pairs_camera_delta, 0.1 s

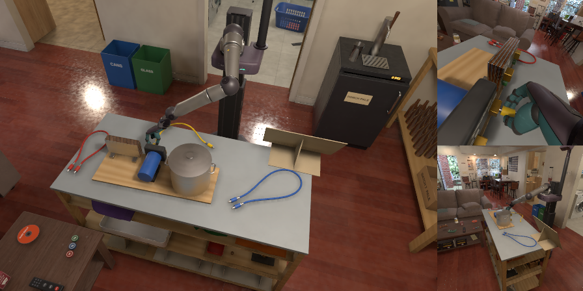R -378 -2 1672, -5 89 46, -97 -15 18, 14, tips 12 32 124, 23 60 125, 7 62 125, -10 43 56, -22 42 51. Base. Camera 1325, 4 -66 -75

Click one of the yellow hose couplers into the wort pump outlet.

position x=+2 y=+7 z=-6 rotation rx=+1.6 ry=-7.5 rz=+6.1 grip=-14 thumb thumb_x=+8 thumb_y=+29 thumb_z=-12 index index_x=-2 index_y=-15 index_z=-6 middle middle_x=-2 middle_y=-14 middle_z=-7 ring ring_x=+0 ring_y=+0 ring_z=+0 little little_x=+1 little_y=-1 little_z=+1 | base forward=+0 left=+0 turn_left=+0.0
